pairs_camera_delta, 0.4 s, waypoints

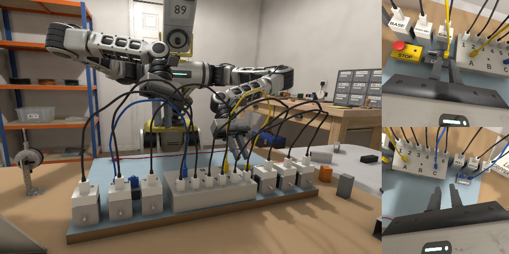R -73 -12 524, 9 95 -30, -73 -14 -67, 22. L 145 81 578, 22 80 -56, -95 6 -30, 18. Base. Camera 285, 3 -97 -22

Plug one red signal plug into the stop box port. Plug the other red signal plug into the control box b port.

R: position x=-39 y=+7 z=+29 rotation rx=+6.9 ry=-12.6 rz=+10.2 | L: position x=+6 y=-33 z=+63 rotation rx=+16.1 ry=+14.8 rz=-5.0
